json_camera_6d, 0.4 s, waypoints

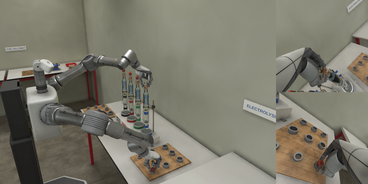R 90 460 1284, 2 94 34, 95 -13 28, 8, tips 16 33 134, 17 66 136, 7 47 71, -11 44 63. L 55 -50 1481, 2 94 35, -95 13 -29, 23, tips 15 -30 134, 25 -69 136, 6 -68 135, -11 -47 60. Base. Camera 924, -2 -94 -35
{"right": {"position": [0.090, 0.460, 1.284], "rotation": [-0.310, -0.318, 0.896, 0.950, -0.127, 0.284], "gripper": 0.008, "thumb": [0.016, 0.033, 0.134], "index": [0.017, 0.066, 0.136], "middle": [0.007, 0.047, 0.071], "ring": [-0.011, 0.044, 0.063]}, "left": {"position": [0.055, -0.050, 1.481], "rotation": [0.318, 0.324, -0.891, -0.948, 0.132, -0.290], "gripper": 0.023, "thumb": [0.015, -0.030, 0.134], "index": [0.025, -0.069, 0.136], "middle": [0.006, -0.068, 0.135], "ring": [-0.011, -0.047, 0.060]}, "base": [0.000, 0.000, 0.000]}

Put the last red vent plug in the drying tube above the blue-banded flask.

{"right": {"position": [0.089, 0.404, 1.274], "rotation": [-0.310, -0.319, 0.895, 0.950, -0.127, 0.284], "gripper": 0.000, "thumb": [0.017, 0.052, 0.128], "index": [0.020, 0.048, 0.129], "middle": [0.007, 0.048, 0.068], "ring": [-0.011, 0.046, 0.060]}, "left": {"position": [0.055, -0.053, 1.480], "rotation": [0.318, 0.325, -0.891, -0.948, 0.129, -0.291], "gripper": 0.025, "thumb": [0.015, -0.028, 0.134], "index": [0.025, -0.070, 0.135], "middle": [0.006, -0.069, 0.135], "ring": [-0.011, -0.046, 0.061]}, "base": [0.000, 0.000, 0.000]}
